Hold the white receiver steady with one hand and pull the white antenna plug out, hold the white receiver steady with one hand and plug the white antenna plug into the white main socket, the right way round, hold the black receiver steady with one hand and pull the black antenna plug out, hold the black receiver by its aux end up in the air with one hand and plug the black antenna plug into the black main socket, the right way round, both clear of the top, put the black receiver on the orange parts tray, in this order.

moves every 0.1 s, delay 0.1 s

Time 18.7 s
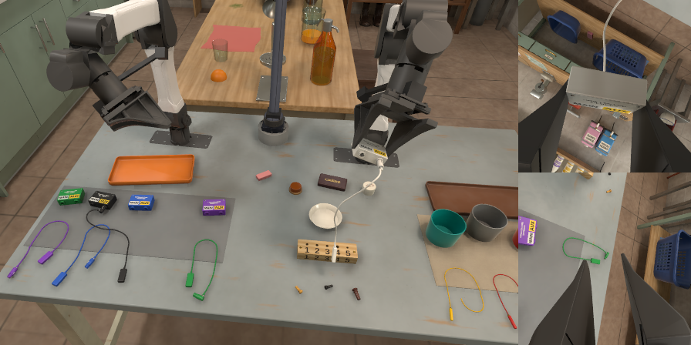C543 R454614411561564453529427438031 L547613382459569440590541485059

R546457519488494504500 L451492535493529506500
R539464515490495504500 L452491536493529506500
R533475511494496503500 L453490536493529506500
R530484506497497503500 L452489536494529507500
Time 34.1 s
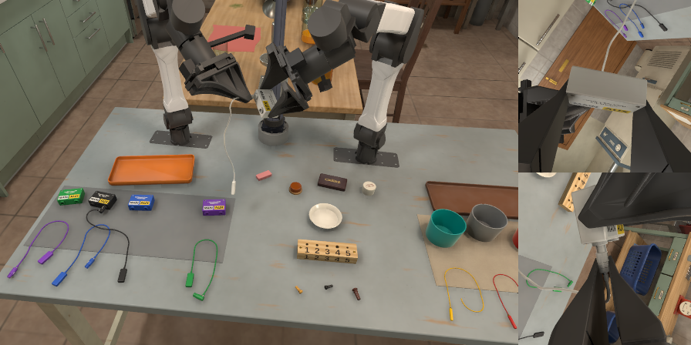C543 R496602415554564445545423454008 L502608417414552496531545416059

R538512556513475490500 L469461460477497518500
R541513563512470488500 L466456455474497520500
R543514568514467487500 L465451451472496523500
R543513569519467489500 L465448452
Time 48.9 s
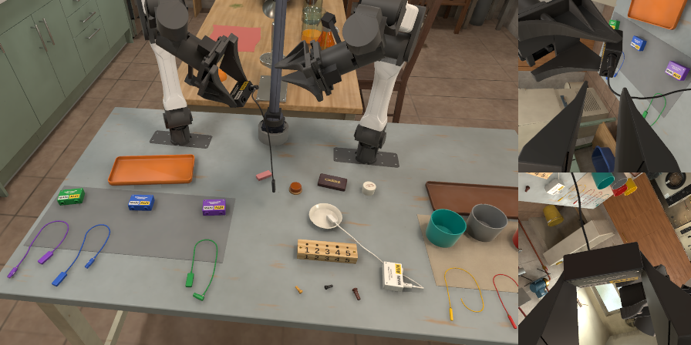C543 R492607428585544471544472586059 L510595426412545511546588511032

hold
hold
hold
hold
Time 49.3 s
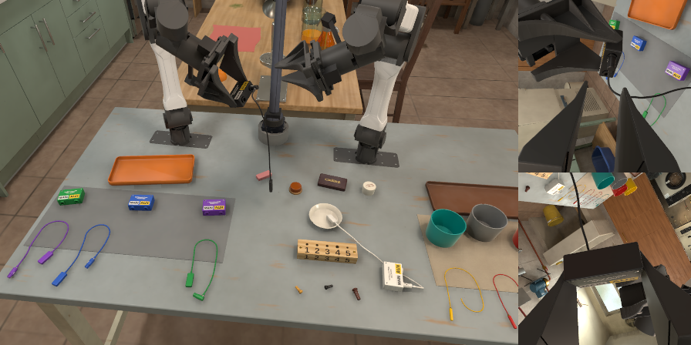C543 R492607428585544471544472586059 L510595426412545511546588511032

hold
hold
hold
hold
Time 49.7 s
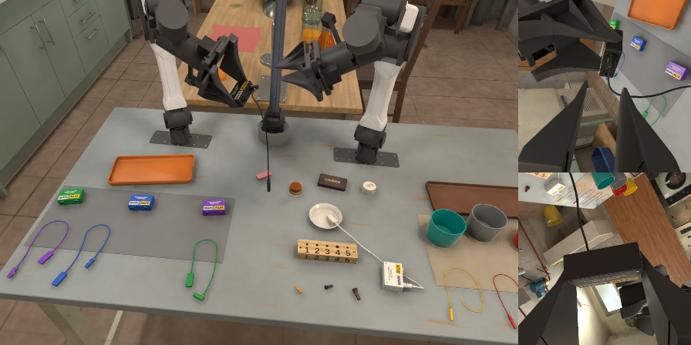C543 R492607428585544471544472586059 L510595426412545511546588511032

hold
hold
hold
hold
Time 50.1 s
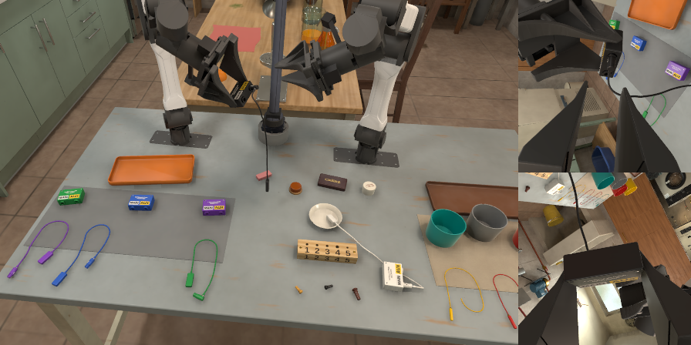C543 R492607428585544471544472586059 L510595426412545511546588511032

hold
hold
hold
hold
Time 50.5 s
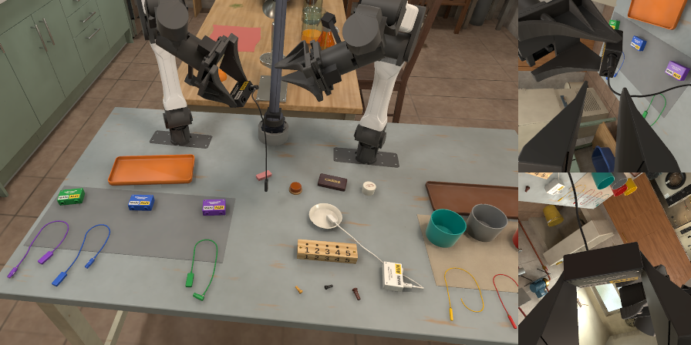C543 R492607428585544471544472586059 L510595426412545511546588511032

hold
hold
hold
hold
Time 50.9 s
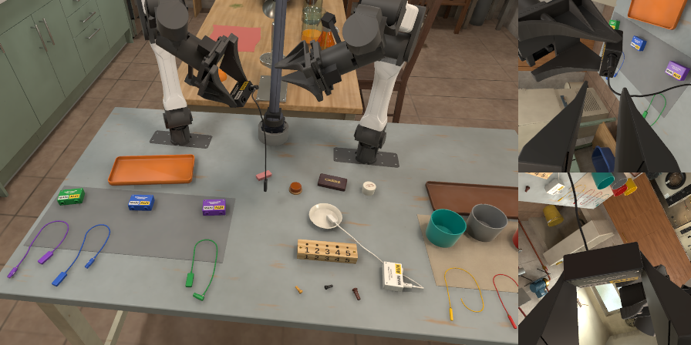C543 R492607428585544471544472586059 L510595426412545511546588511032

hold
L497503500500499499497
L494506500500498499496
L489511501499496499500
L486513502498495499500
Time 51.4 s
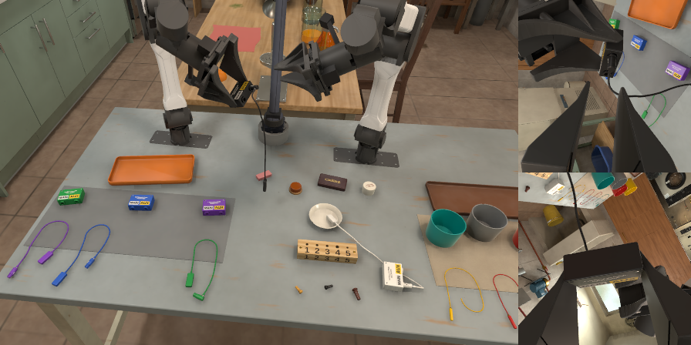C543 R492607428585544471544472586059 L508596426412546510547588512028

L484513502498496500500
L484512501498497500500
L485511501499498499500
L487510501
